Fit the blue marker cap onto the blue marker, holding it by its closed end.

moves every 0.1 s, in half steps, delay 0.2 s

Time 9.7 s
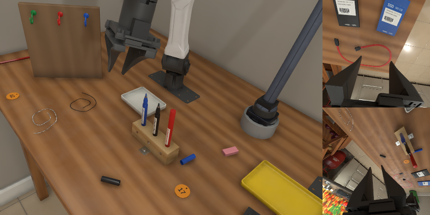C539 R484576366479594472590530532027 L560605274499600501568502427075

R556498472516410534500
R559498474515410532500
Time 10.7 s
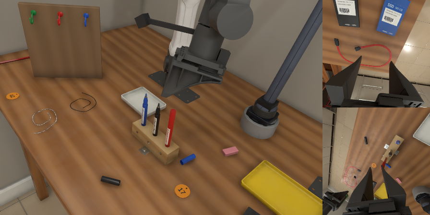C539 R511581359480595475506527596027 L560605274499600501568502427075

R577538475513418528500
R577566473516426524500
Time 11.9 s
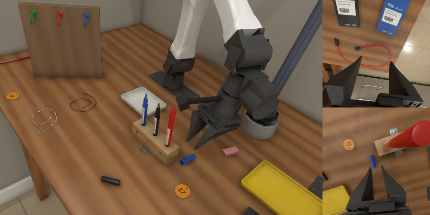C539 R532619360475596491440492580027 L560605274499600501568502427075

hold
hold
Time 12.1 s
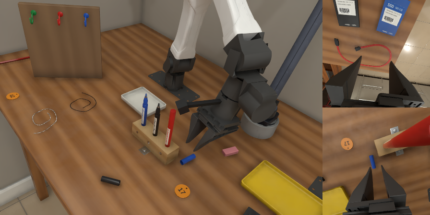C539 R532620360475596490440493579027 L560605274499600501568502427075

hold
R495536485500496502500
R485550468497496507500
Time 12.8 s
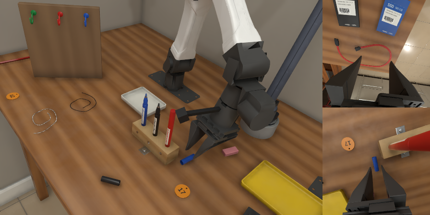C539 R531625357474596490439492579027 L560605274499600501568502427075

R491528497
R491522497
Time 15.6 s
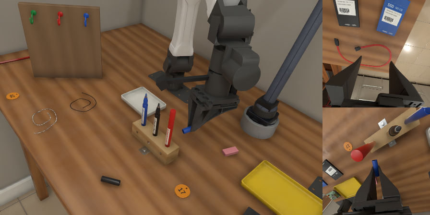C539 R529609366501599486465513593012 L560605274499600501568502427075

R508478586506566428500
R513476567500562427500
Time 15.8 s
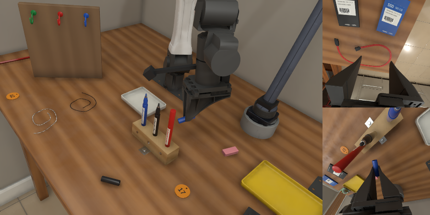C539 R525606374517597485487518598012 L560605274499600501568502427075

R516472548492560426500
R514466526484558428500
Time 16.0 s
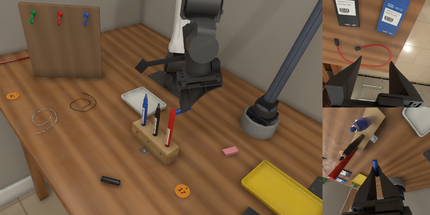C539 R524605377525595481501519598012 L560605274499600501568502427075

R513460506478556429500
R504452489472554430500
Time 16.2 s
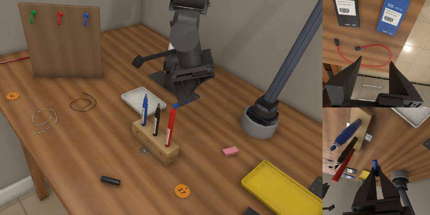C539 R523602381538588472524520595012 L560605274499600501568502427075

R494444477466554431500
R481438469460552432500
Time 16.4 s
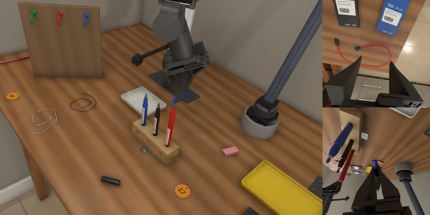C539 R522601383543583465536520591012 L560605274499600501568502427075

R472430466456550432500
R464422467451546437500
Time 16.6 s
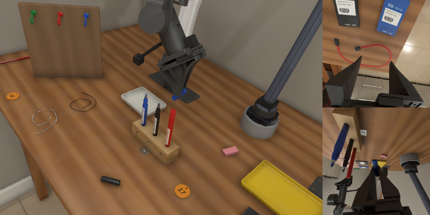C539 R520598383549574453552519583012 L560605274499600501568502427075

R454418467447542440500
R444432469450536445500
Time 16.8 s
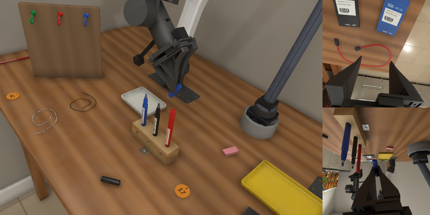C539 R517594381550562440566517573012 L560605274499600501568502427075

R439454472457528448500
R443482477469520459500
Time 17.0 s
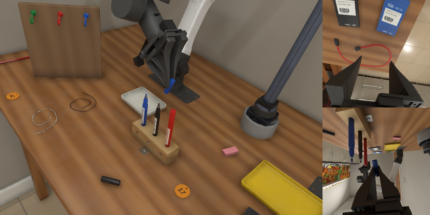C539 R511589379547546425580514558012 L560605274499600501568502427075

R457504483481512469500
R474510488489506480500
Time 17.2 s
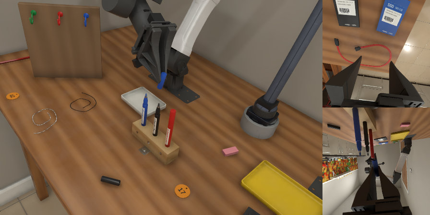C539 R506585378544534417586510550012 L560605274499600501568502427075

hold
hold
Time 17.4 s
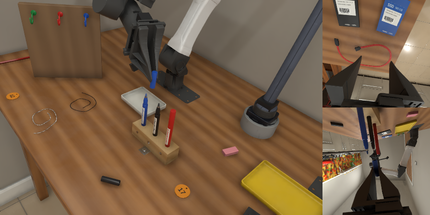C539 R503586377543529414588506546012 L560605274499600501568502427075

hold
hold
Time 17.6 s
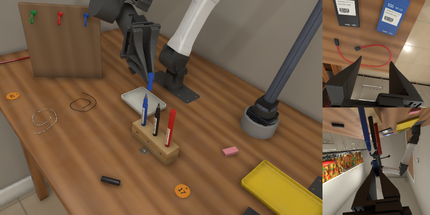C539 R502586376543526413589504545012 L560605274499600501568502427075

hold
hold
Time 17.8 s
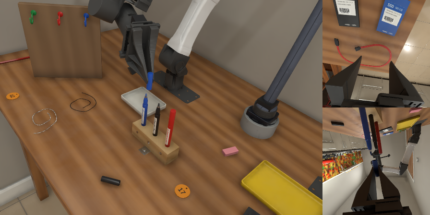C539 R502586376543525413589504546012 L560605274499600501568502427075

R491512495499500494500
R485520494499500492500
R485528496501500492500
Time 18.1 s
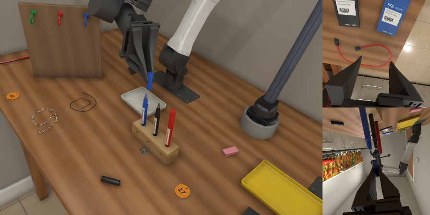C539 R502586376543525413589504546012 L560605274499600501568502427075

R489530498499500494500
R496522499
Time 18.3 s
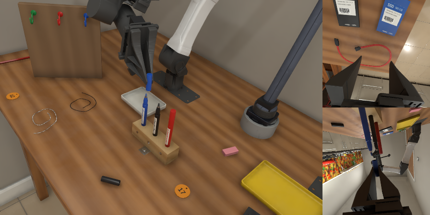C539 R501587376544525414589502545012 L560605274499600501568502427075

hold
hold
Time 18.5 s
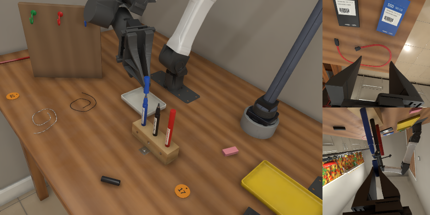C539 R500589376544525414589500545012 L560605274499600501568502427075

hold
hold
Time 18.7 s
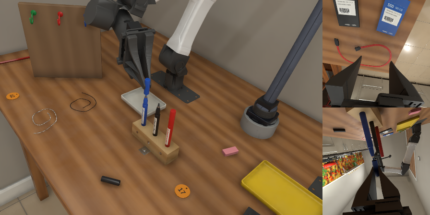C539 R500590376544525414589499545012 L560605274499600501568502427075

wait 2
R497502496493498497500
R497500496491498495500
R497498496487496494500
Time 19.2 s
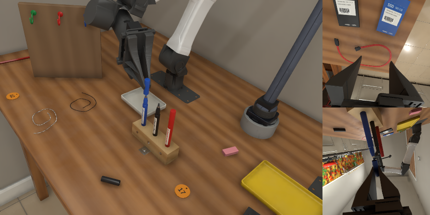C539 R500590376544525414589500545012 L560605274499600501568502427075

R497496496483496495500
R497498496481496497500
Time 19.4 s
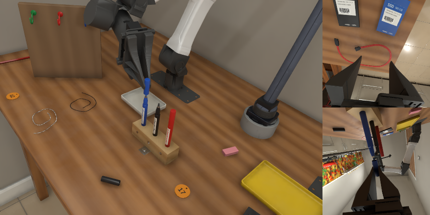C539 R500590376544524414589499545012 L560605274499600501568502427075

R497502496481496497500
R498506498
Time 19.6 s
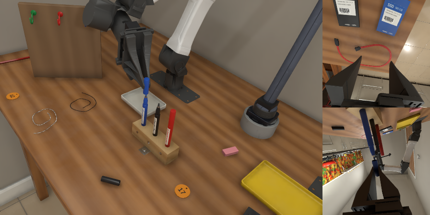C539 R500589376545521413589499546012 L560605274499600501568502427075

R498510498489498498500
hold
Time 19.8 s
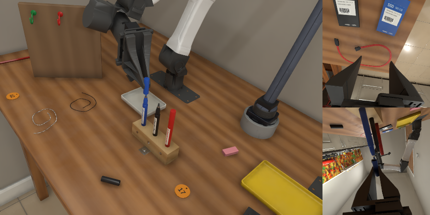C539 R500590376545518413589500546012 L560605274499600501568502427075

R498508498
hold
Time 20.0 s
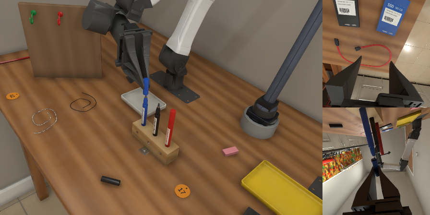C539 R500590376546517413589500546012 L560605274499600501568502427075

hold
hold
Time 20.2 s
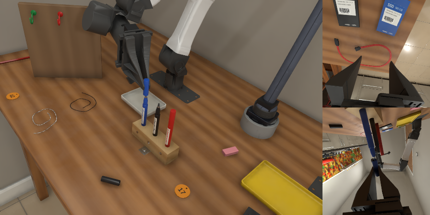C539 R500590376546517413589500546012 L560605274499600501568502427075

R498504500491500506500
R500506502489500508500
R498516502
R498520500492500503500
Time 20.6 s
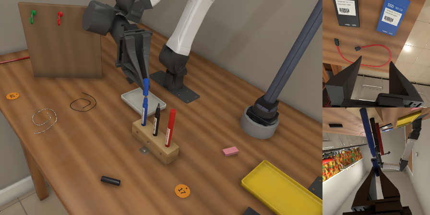C539 R500590376546517413589500546012 L560605274499600501568502427075

R498520500
R498518500494498501500
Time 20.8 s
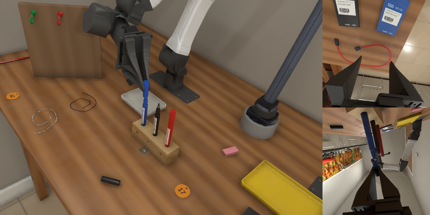C539 R500592376545516412589501546012 L560605274499600501568502427075

R498516500
R498510500
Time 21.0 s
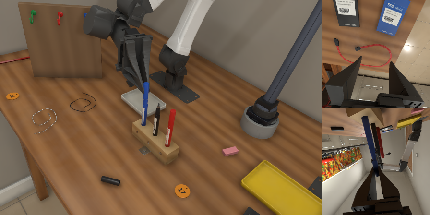C539 R500593376545516412589501546012 L560605274499600501568502427075

hold
hold
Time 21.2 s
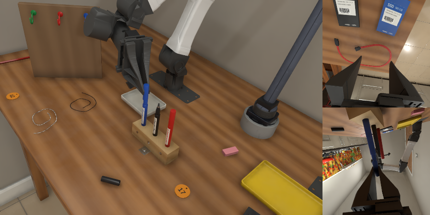C539 R500594376546515412588501547012 L560605274499600501568502427075

R499516504504502501500
R501526506512504500500
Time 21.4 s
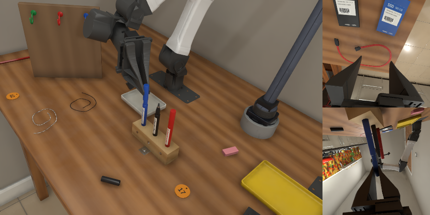C539 R500594376546515413588502547012 L560605274499600501568502427075

R504548513520506497500
R508570521527508493500
R507588527536510494500
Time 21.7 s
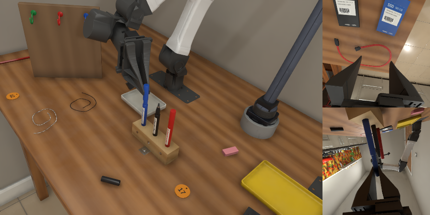C539 R500595376546515413588501547012 L560605274499600501568502427075

R506608536545512493500
R507622545555514491500
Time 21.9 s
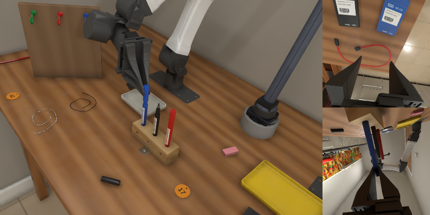C539 R500596376546516413588501547012 L560605274499600501568502427075

R509634557565518489500
R509654569578520491500
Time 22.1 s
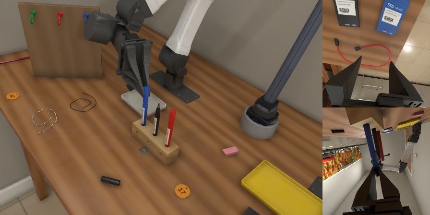C539 R500597376546517413588501547012 L560605274499600501568502427075

R509670582588522492500
R509670582589522489500
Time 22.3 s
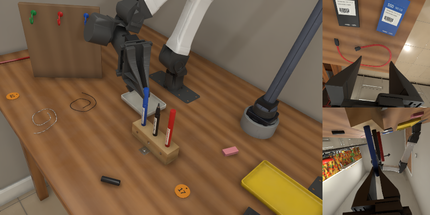C539 R500598376546517413589501547012 L560605274499600501568502427075

R509660580586522492500
R506630560570518493500
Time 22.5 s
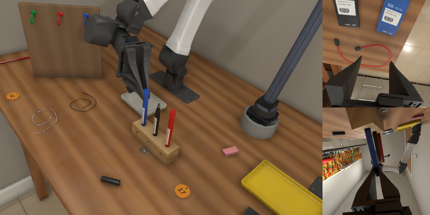C539 R500599376546517413589501547012 L560605274499600501568502427075

R503598540550514494500
R502562524532508495500
R504526513512504498500
R502480502490496504500
R499438492473490510500
R498430490469490511500
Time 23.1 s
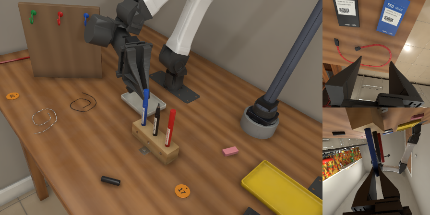C539 R500598376546516413588503547012 L560605274499600501568502427075

R496438490475492508500
R497466496488498502500
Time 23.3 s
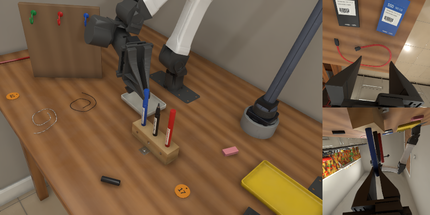C539 R500598376547516413588505548012 L560605274499600501568502427075

R498496502501504494500
R498502502505504493500
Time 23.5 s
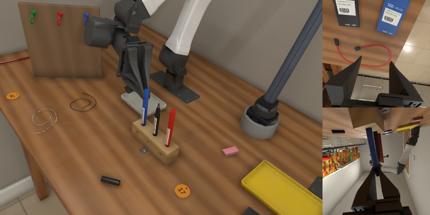C539 R500598376547516413587507548012 L560605274499600501568502427075

hold
R498502502503504495500
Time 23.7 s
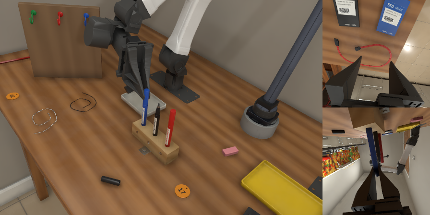C539 R500598376547516413587506548012 L560605274499600501568502427075

hold
hold
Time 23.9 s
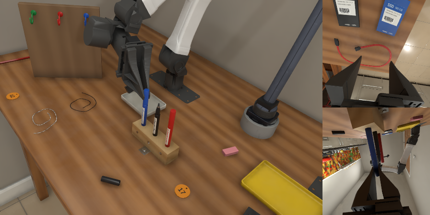C539 R500598376547516413588504548012 L560605274499600501568502427075

R498500502500504500514
R498500502500502500500
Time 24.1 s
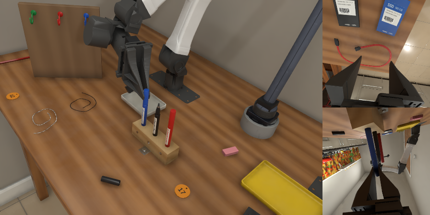C539 R500598376547516413588503548012 L560605274499600501568502427075

hold
hold
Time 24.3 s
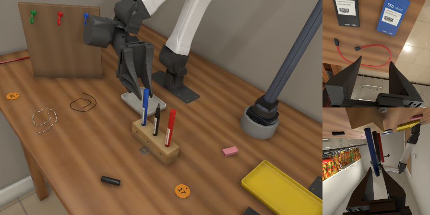C539 R500598376547516413588502548026 L560605274499600501568502427075

R497498505
R495476517498508498500
R493452530495514495500
R486430539495522493500
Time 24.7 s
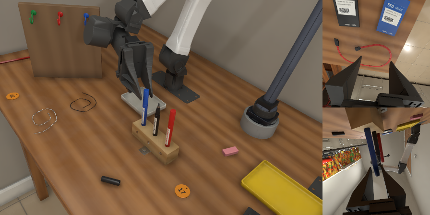C539 R500598376547516413588503547026 L560605274499600501568502427075

R483410541491528497500
R484406539490528502500
